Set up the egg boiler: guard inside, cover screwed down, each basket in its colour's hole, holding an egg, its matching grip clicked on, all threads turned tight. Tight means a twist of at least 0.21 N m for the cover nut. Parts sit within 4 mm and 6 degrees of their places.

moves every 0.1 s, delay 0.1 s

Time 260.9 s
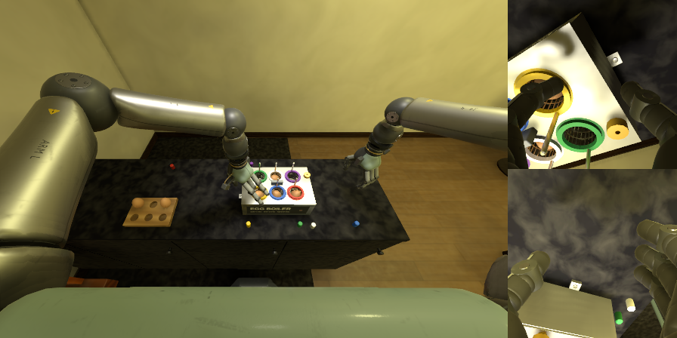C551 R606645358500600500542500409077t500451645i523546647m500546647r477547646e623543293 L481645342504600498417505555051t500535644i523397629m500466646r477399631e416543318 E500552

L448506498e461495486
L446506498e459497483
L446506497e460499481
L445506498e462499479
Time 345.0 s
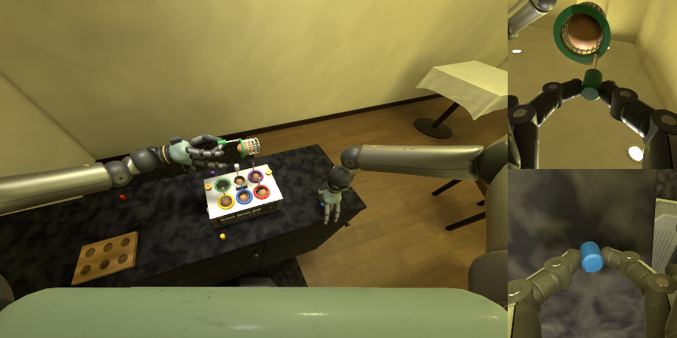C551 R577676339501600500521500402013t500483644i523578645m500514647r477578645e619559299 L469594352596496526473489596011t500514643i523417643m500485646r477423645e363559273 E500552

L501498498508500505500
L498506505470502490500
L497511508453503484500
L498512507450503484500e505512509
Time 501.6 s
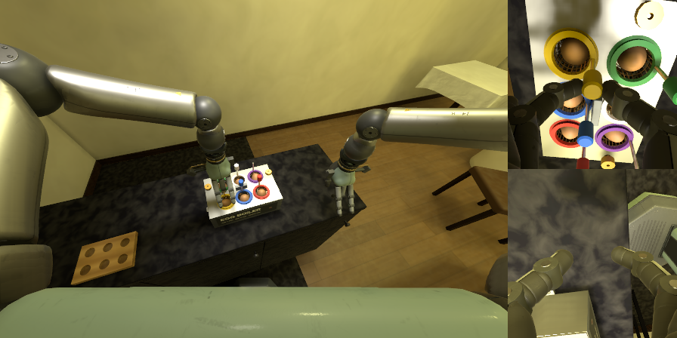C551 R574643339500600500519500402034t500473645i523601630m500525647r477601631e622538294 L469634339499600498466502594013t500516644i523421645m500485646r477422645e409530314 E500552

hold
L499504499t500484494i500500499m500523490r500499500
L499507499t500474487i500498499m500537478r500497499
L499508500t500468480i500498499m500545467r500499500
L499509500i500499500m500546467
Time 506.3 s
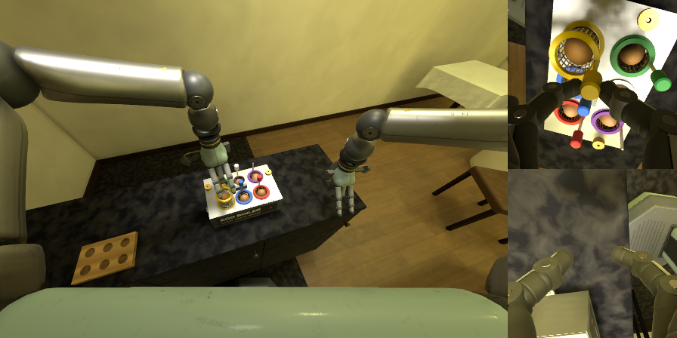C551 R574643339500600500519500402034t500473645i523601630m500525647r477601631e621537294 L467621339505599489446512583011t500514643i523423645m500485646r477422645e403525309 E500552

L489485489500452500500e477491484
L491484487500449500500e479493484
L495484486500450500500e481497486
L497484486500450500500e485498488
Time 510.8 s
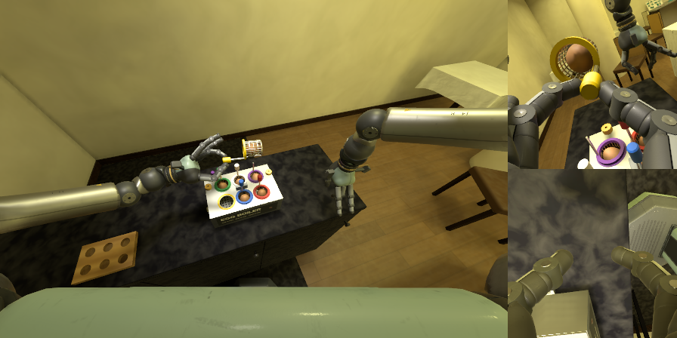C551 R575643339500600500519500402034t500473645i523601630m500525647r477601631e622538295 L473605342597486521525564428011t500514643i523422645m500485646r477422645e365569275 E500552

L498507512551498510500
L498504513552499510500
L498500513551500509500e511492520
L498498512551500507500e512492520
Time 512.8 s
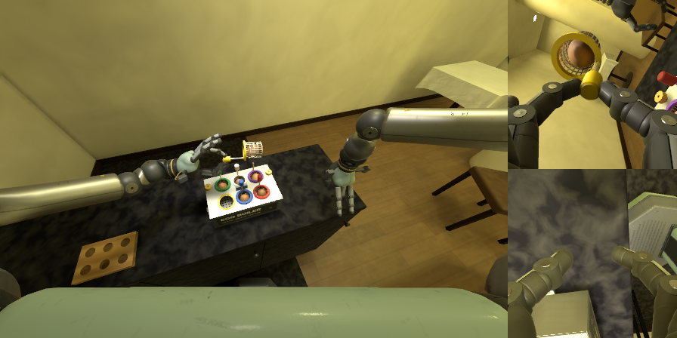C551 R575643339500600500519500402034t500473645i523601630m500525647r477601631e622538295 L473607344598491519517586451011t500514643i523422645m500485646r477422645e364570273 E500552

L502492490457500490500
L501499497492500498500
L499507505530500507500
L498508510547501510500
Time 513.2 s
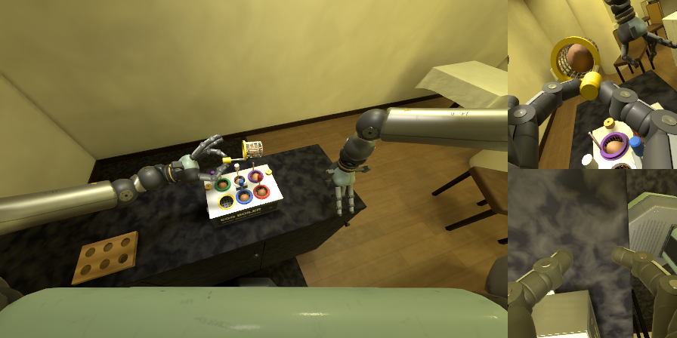C551 R575643339500600500519500402034t500473645i523601630m500525647r477601631e622538295 L473605342597491522522565427011t500514643i523422645m500485646r477422645e364570272 E500552

L497507512551501510500e509496519
L498504512551502509500e509493520
L498501512551502508500e510494519
L498499512552502506500e510494519
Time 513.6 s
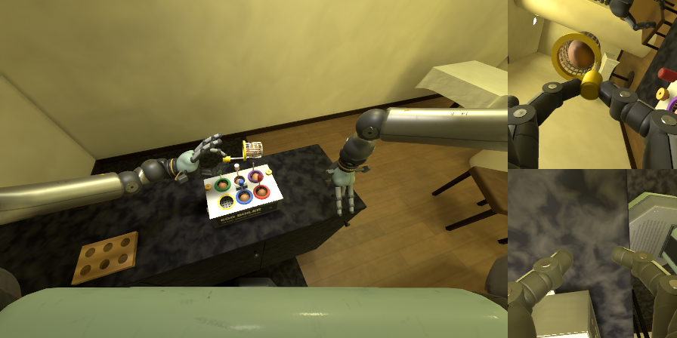C551 R575643339501600500519500402034t500473645i523601630m500525647r477601631e622538295 L472607347599493513508599492011t500514643i523422645m500485646r477422645e367568279 E500552

L499496512551502505500
L500494511551502505500t500471484m500547464
L500492509550502505500
L499490507551501504500e507483514
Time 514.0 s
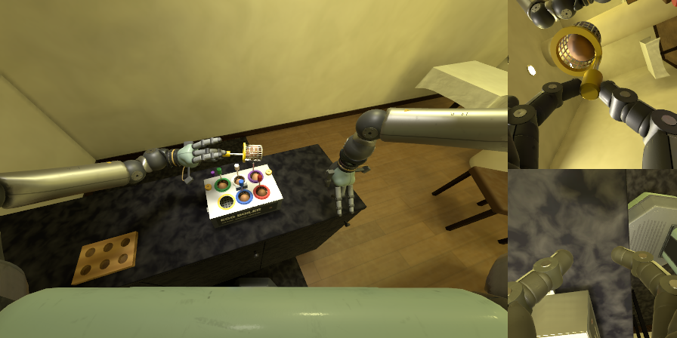C551 R575643339501600500519500402034t500473645i523601630m500525647r477601631e622538295 L471605353600496505500576565011t500514643i523422645m500485646r477422645e371564286 E500552

L500488505551501504500
L500486503551501506500e501478505
L500486500551501507500e495482496
L501486496551502509500e491483490
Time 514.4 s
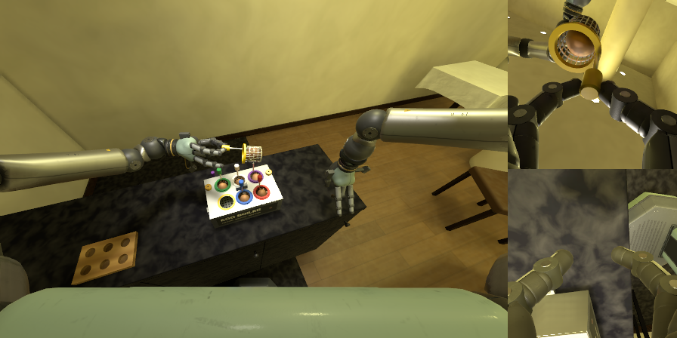C551 R575643339500600500519500402034t500473645i523601630m500525647r477601631e622538294 L471600355600503503497509600011t500514643i523422645m500485646r477422645e371555287 E500552

L501487495547502510500e490483490
L501492495528501506500
L500498497510501502500
L500501499
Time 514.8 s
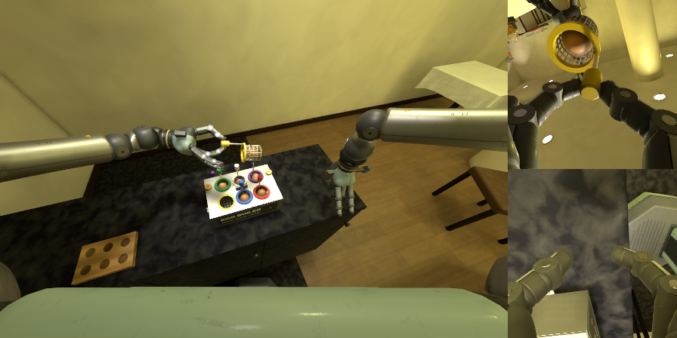C551 R575643339501600500519500402034t500473645i523601630m500525647r477601631e622538295 L471596354599513505502456590011t500514643i523422645m500485646r477422645e369550284 E500552

hold
hold
L503499499499500510500e500488498
L504498498498500521500
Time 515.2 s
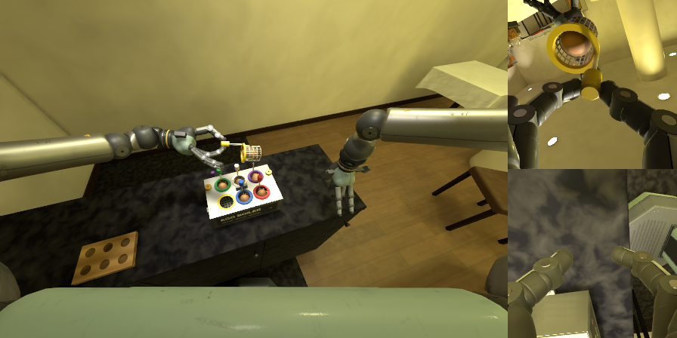C551 R575643339501600500519500402034t500473645i523601630m500525647r477601631e622538294 L472596354599515504503456590011t500514643i523422645m500485646r477422645e369548283 E500552

L504498496497500527500e507467504
L505500493496500529500e512465508
L505501490496500529500e517460511
L504501488496500529500e522460514
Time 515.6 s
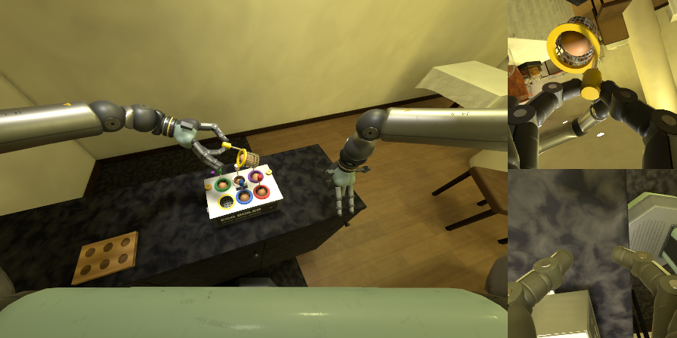C551 R575643339501600500519500402034t500473645i523601630m500525647r477601631e622538295 L473596353585553502519466592011t500514643i523422645m500485646r477422645e373532286 E500552

L503502487496500529500e527464517
L503502486496500529500
L503502486496500530500
L503502487497500528500
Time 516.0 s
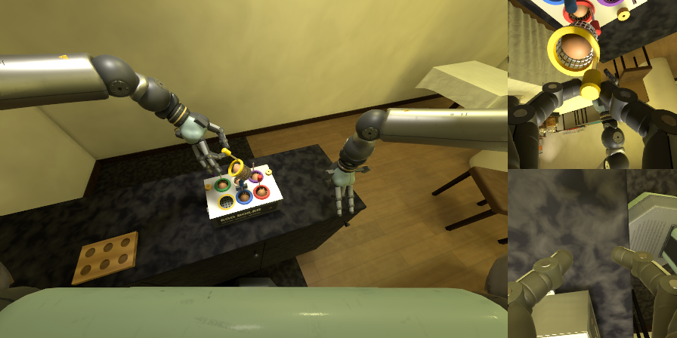C551 R575643339501600500519500402034t500473645i523601630m500525647r477601631e622538295 L474598347554584498530483594011t500514643i523422645m500485646r477422645e387516293 E500552

L502501492498500517500
hold
hold
L497501499500500500500
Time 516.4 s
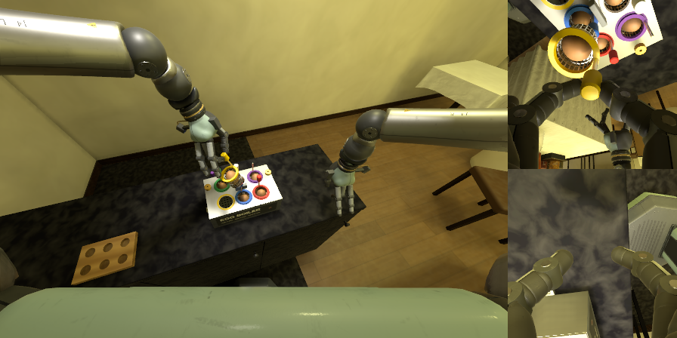C551 R574644339500600500519500402034t500473645i523601630m500525647r477601631e621538295 L474598345535593495533492594011t500514643i523422645m500485646r477422645e394510296 E500552

hold
hold
hold
hold
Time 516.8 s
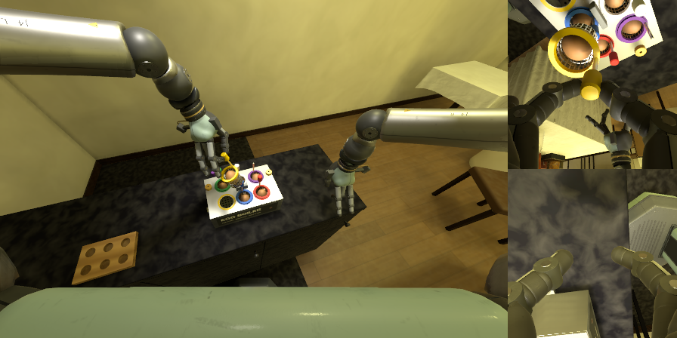C551 R575643339500600500519500402034t500473645i523601630m500525647r477601631e622538295 L475598345535594495533492594011t500514643i523422645m500485646r477422645e395510296 E500552

L500501495498500507500
L500502491496499515500
L502502491496499517500
L502503492498500515500
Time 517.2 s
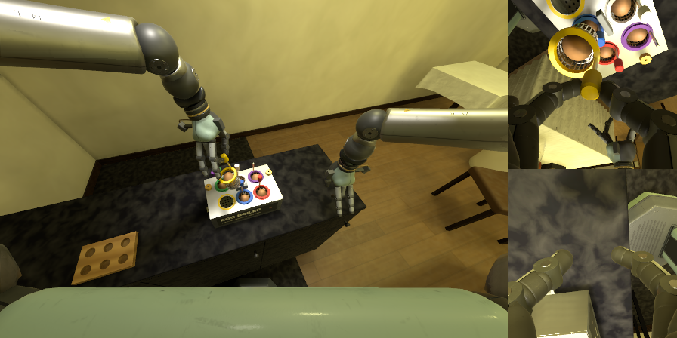C551 R575643339501600500519500402034t500473645i523601630m500525647r477601631e622538295 L475599343522597492533501594011t500514643i523422645m500485646r477422645e406505300 E500552

L501502493499500513500
L499502494498500511500
L498502495498500508500e526491502
L498502496499500507500e521493501
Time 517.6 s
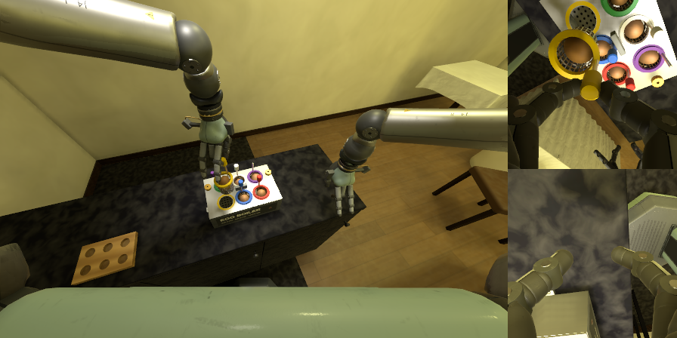C551 R574643339500600500519500402034t500473645i523601630m500525647r477601631e621538295 L475600340503599489532510594011t500514643i523422645m500485646r477422645e418500302 E500552

L499502497500498505500e514497502
L498506497500494504500
L495514499500485502500
L492522500500477501500
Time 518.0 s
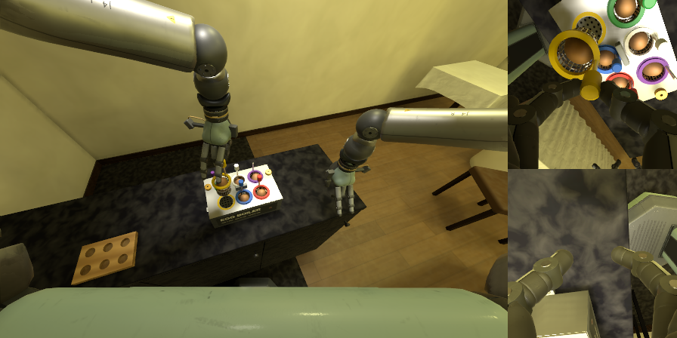C551 R574643339500600500519500402034t500473645i523601630m500525647r477601631e621538295 L474601340497599488524512596011t500514643i523422645m500485646r477422645e420502304 E500552

L490526500500474500500
L491526499500473499500
L492525498500473499500
L492524497500474500500
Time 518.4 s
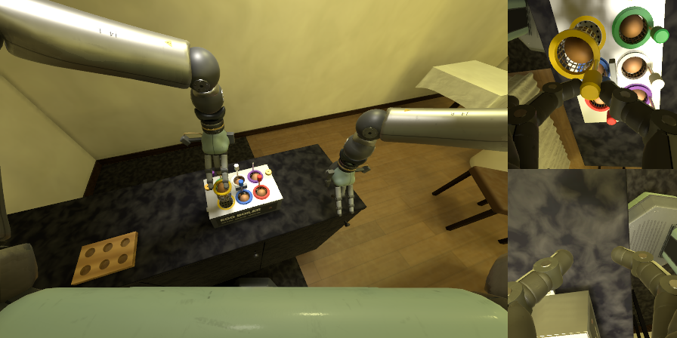C551 R574643339500600500519500402034t500473645i523601630m500525647r477601631e621538294 L471611340502599488490512599011t500514643i523422645m500485646r477422645e415509306 E500552

L495517497500483500500
L498510497500492500500e499505502
Le502499500
hold
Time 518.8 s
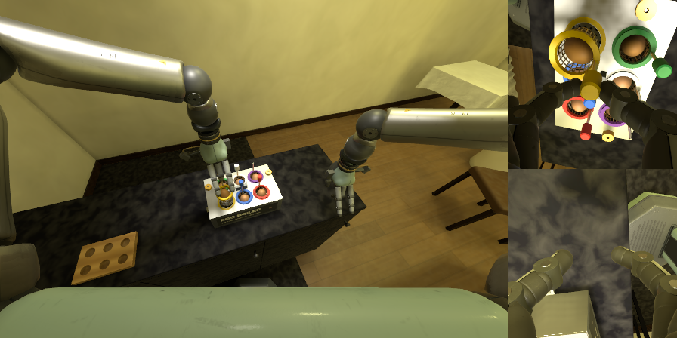C551 R575643339500600500519500402034t500473645i523601630m500525647r477601631e622538294 L469619339505599488463513592011t500514643i523422645m500485646r477422645e410515308 E500552

L499500499500500500500
hold
hold
hold
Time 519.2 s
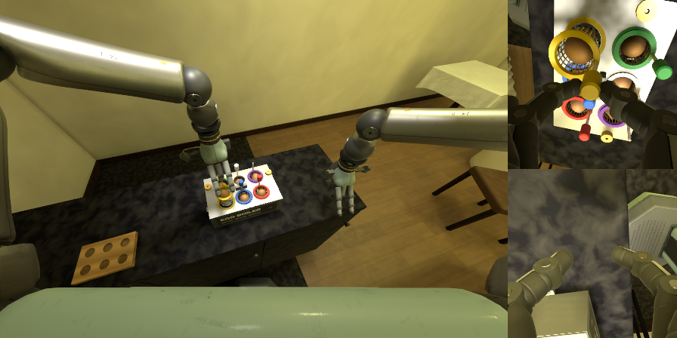C551 R574643339500600500519500402034t500473645i523601630m500525647r477601631e622538294 L469619340505599488463513592011t500514643i523422645m500485646r477422645e410515308 E500552

hold
L498500498
hold
hold
hold
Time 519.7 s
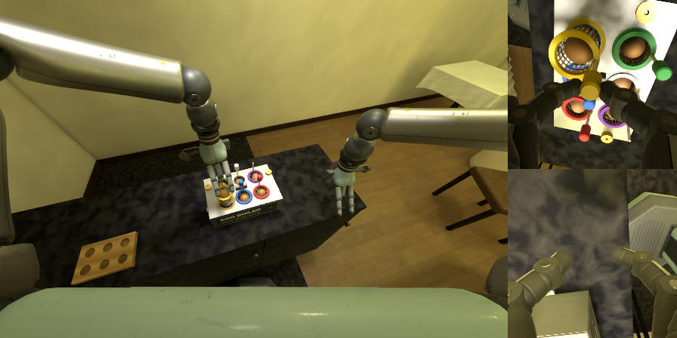C551 R574643339500600500519500402034t500473645i523601630m500525647r477601631e621538294 L469619339505599488463513592011t500514643i523422645m500485646r477422645e410515308 E500552

L501496500500505501500
L503491500500513502500
L508486500501527501500
L512483499500541500500
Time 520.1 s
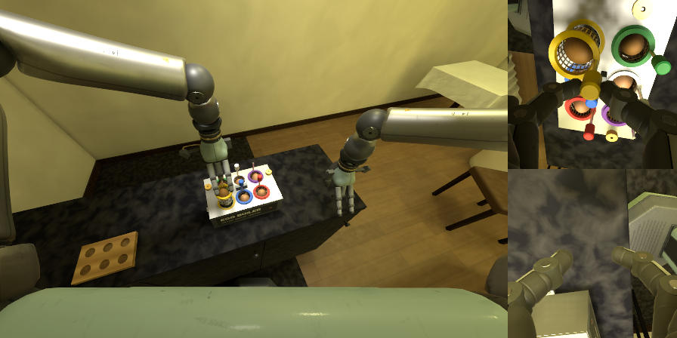C551 R575643339500600500519500402034t500473645i523601630m500525647r477601631e622538294 L470616340501599488476512596011t500514643i523422645m500485646r477422645e415511308 E500552

L513481497500548500500e531474494
L512481494500548500500e529473490
L510481491500549500500e525474488
L508482490500548500500e520476486
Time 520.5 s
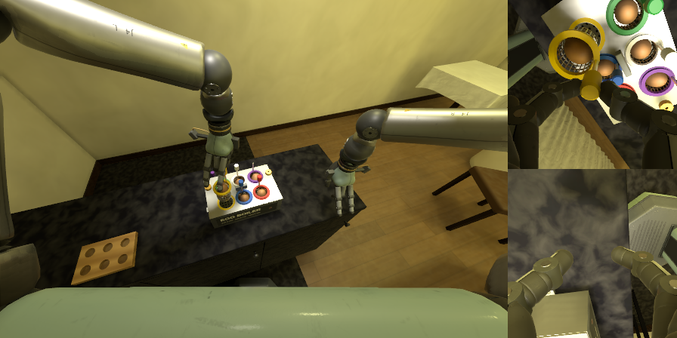C551 R574643339500600500519500402034t500473645i523601630m500525647r477601631e621537294 L475607339493599491546511588011t500514643i523422645m500485646r477422645e426500304 E500552

L506481489499549500500e517476483
L504483489500544498500e506479482
L502486496505528489500e473489484
L498491505508509479500e441504488
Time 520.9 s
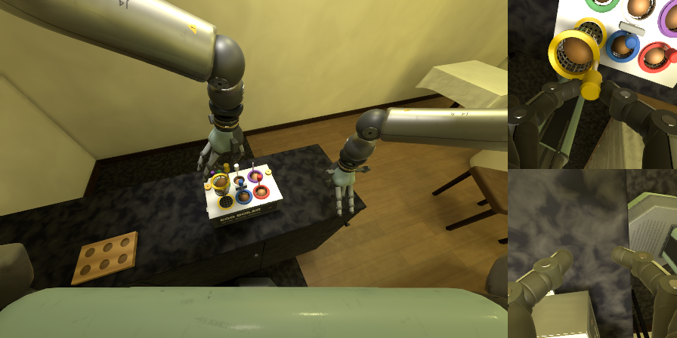C551 R574643339500600500519500402034t500473645i523601630m500525647r477601631e621538295 L479599335492600498591508540011t500514643i523422645m500485646r477422645e425492297 E500552

L494494510509502473500e425521490
L493495510509500473500e424533489
L494495509509499473500
L496495509509500474500
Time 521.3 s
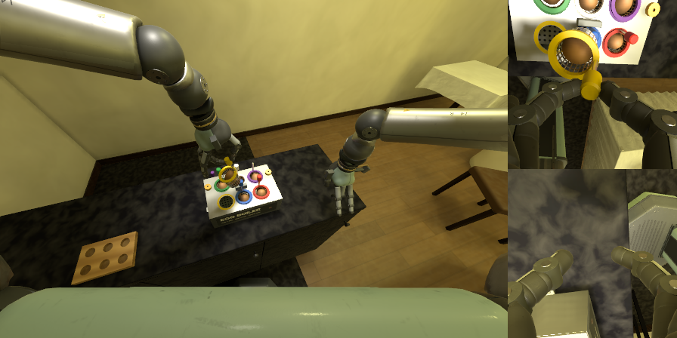C551 R574643339501600500520500402034t500473645i523601630m500525647r477601631e622538295 L478596340530595512588467535011t500514643i523422645m500485646r477422645e393505290 E500552

L497495508510500474500e441551478
L496495508509500474500e447556476
L494496509509500473500e458551473
L494497509509500473500
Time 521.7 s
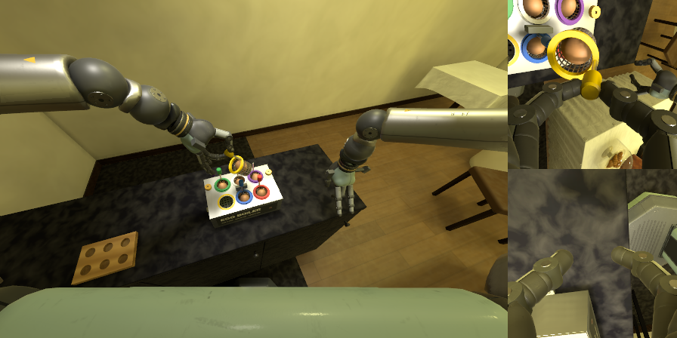C551 R575643339500600500519500402034t500473645i523601630m500525647r477601631e622538295 L477594345564573524568432527011t500514643i523422645m500485646r477422645e370527280 E500552

L494499506509500473500
L494499504509500475500e481543478
L495499502506499484500e488528485
hold
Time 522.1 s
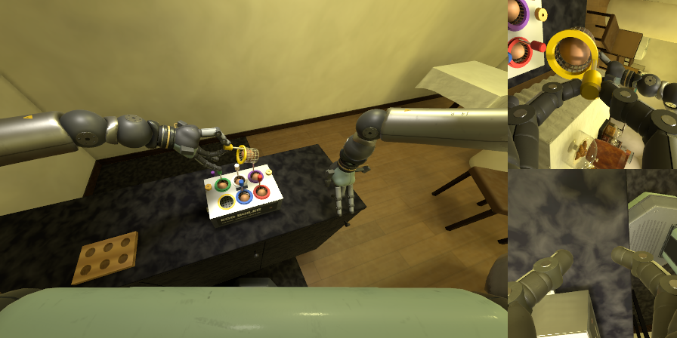C551 R575643339501600500519500402034t500473645i523601630m500525647r477601631e622538295 L474592348585542533538409517011t500514643i523422645m500485646r477422645e362543270 E500552

hold
hold
hold
hold
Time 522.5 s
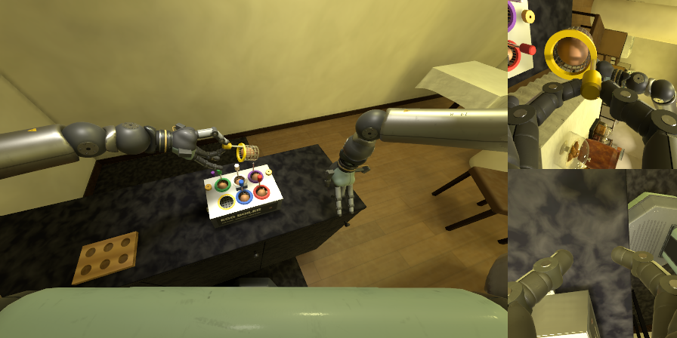C551 R575644339500600500519500402034t500473645i523601630m500525647r477601631e622538295 L474592348585540533537408516011t500514643i523422645m500485646r477422645e361544270 E500552

L501500498501500499500
hold
hold
hold
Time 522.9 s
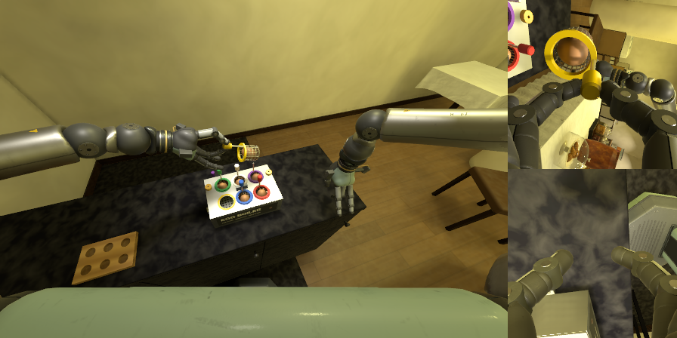C551 R575643339501600500519500402034t500473645i523601630m500525647r477601631e622538295 L474592348586539533536408515011t500514643i523422645m500485646r477422645e361544270 E500552

hold
L499501498502501494500
L497501498504501489500
L496501498504500489500
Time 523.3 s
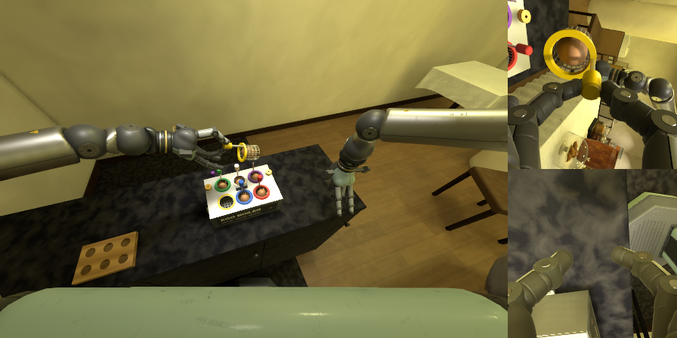C551 R574643339500600500519500402034t500473645i523601630m500525647r477601631e621538295 L474592348588534533531406513011t500514643i523422645m500485646r477422645e360547268 E500552

L496500497503499490500
L497500497503500490500
L498500498504500491500
L498501499503500491500
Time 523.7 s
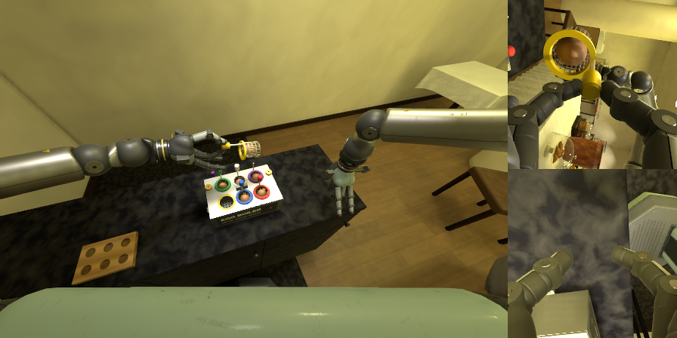C551 R575643339501600500519500402034t500473645i523601630m500525647r477601631e622538295 L473592348592519535517402508011t500514643i523422645m500485645r477422645e360551267 E500552

L498502499499500490500
L497502504481500487500
L496503509462501484500
L496504511453502481500t500469482m500546466e506505515
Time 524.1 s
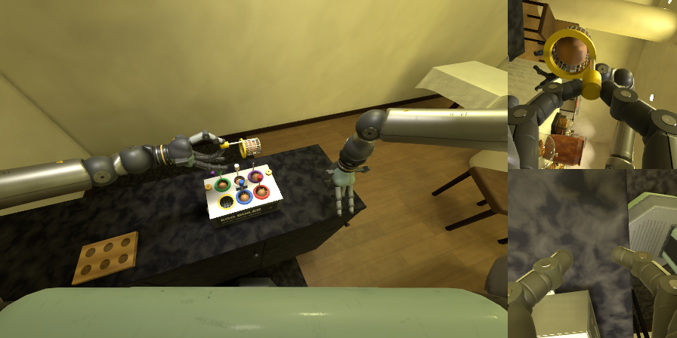C551 R575643339501600500519500402034t500473645i523601630m500525647r477601631e622538295 L471592349594508533499404526011t500514643i523422645m500485645r477422645e361554269 E500552

L496507511452503480500e507508517
L497510510452504479500e508514517
L498511507452503480500e509517514
L499513504451503483500
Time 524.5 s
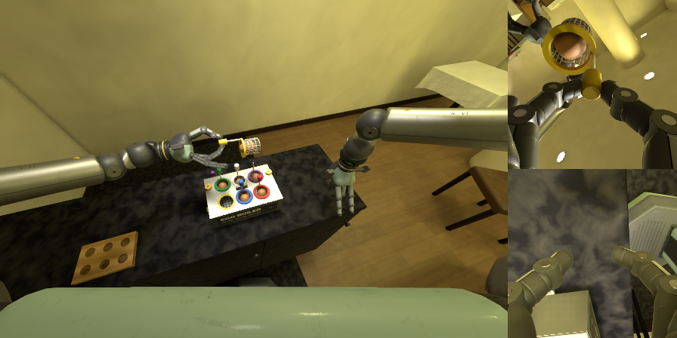C551 R575643339500600500519500402034t500473645i523601630m500525647r477601631e622538295 L470595354597499525478449583011t500514643i523422645m500485645r477422645e364560275 E500552

L500512502456503487500
L500502499493501499500
L501491496531498512500
L502486493547497519500
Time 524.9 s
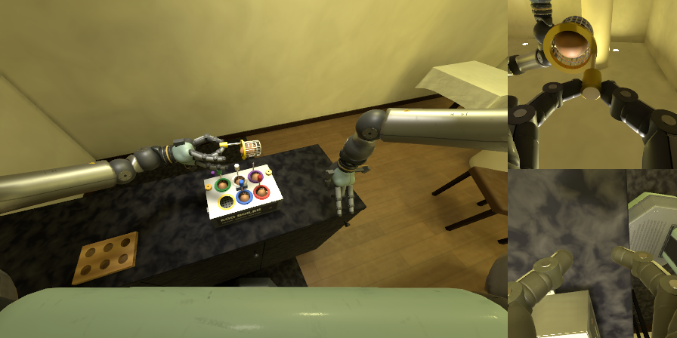C551 R575643339501600500519500402034t500473645i523601630m500525647r477601631e622538295 L470598355597498524476480595011t500514643i523422645m500485645r477422645e364561275 E500552

L503487490550498521500e492477490
L505490488550499521500e493481490
L506493487550499521500e494486489
L505496486551500521500
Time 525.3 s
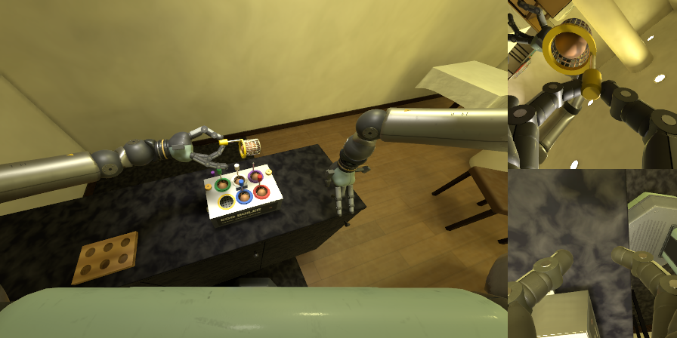C551 R575643339500600500519500402034t500473645i523601630m500525647r477601631e622538295 L471593351595510530493415552011t500514643i523422645m500485645r477422645e361552270 E500552

L505498485550501519500
L505501485551501517500
L505505485551500516500
L504507487552500514500
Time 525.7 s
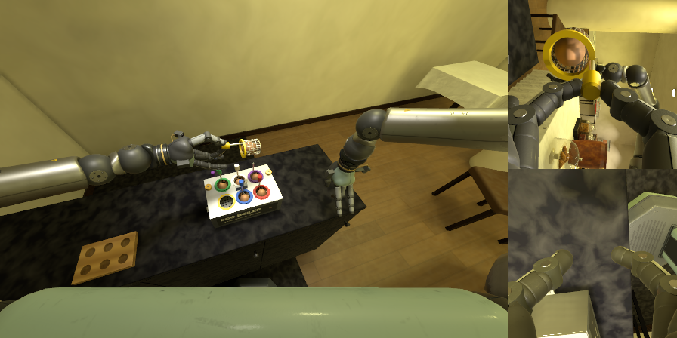C551 R575643339500600500519500402034t500473645i523601630m500525647r477601631e622538295 L473592345591512539521405479011t500514643i523422645m500485645r477422645e359553265 E500552

L503508489546500512500
L501502497509500502500
L498495506470500492500
L497493510453500487500
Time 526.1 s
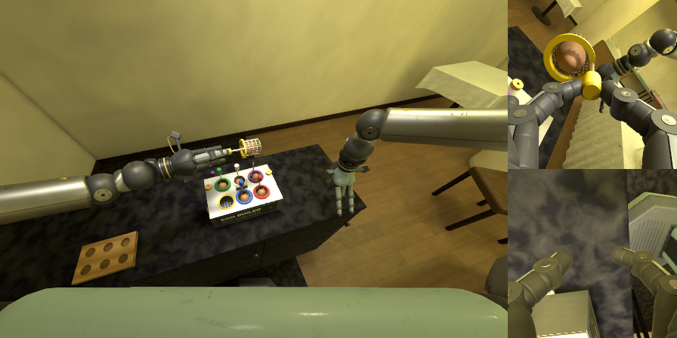C551 R575643339501600500519500402034t500473645i523601630m500525647r477601631e622538295 L474594343590508542530419449011t500514643i523422645m500485645r477422645e359555265 E500552

L496494511449500485500
L496497512450500484500e503494512
L495501513451499483500
L495504512451499481500
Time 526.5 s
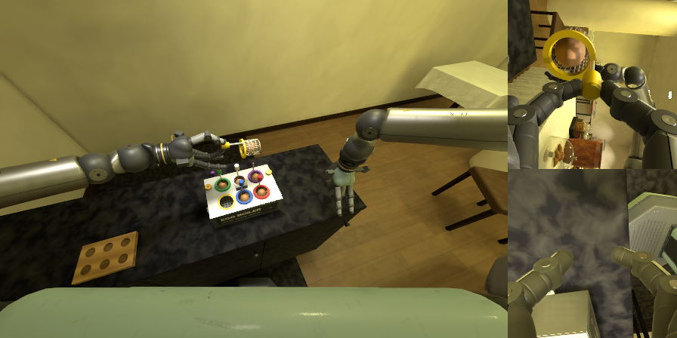C551 R575643339501600500519500402034t500473645i523601630m500525647r477601631e622538295 L472592349593514533507402520011t500514643i523422645m500485645r477422645e360553268 E500552

L495507511451499480500
L496509509452500480500
L497511507452501479500e508514515
L497512505451501480500e508515513
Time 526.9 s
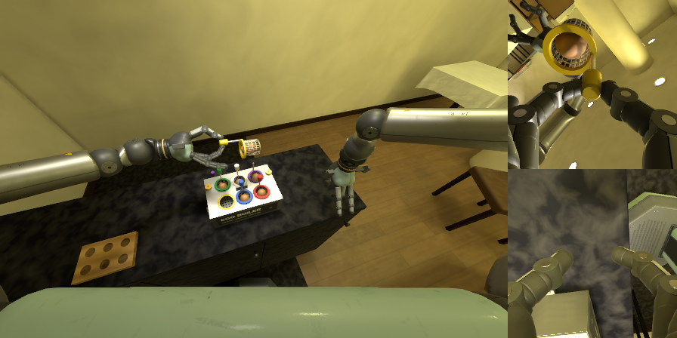C551 R575643339501600500519500402034t500473645i523601630m500525647r477601631e622538295 L470595353596506526482444581011t500514643i523422645m500485645r477422645e363558274 E500552

L499513503451501482500
L500514501451501484500
L501515498449501485500
L501514495448500486500
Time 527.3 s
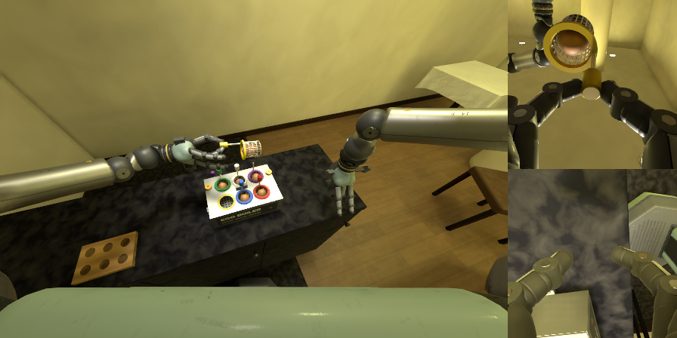C551 R575643339501600500519500402034t500473645i523601630m500525647r477601631e622538295 L470600355597497524477520595011t500514643i523422645m500485645r477422645e365566275 E500552

L502512492449499487500e499507496
L502511489449498488500
L502509488448498488500
L503507486448497487500
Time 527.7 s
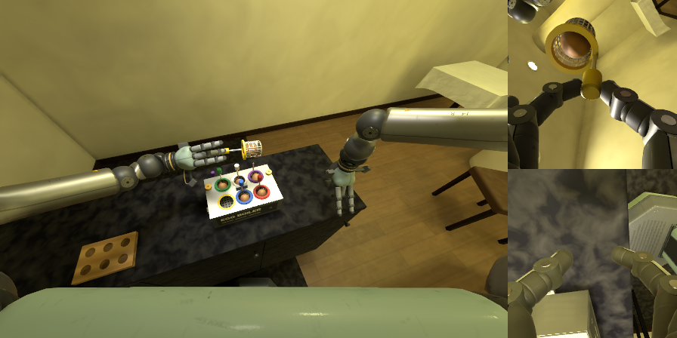C551 R575643339500600500519500402034t500473645i523601630m500525647r477601631e622538295 L470606352596498528487585551011t500514643i523422645m500485645r477422645e364569272 E500552

L504504486453496487500
L502502491471497492500
hold
L500501499499500499500
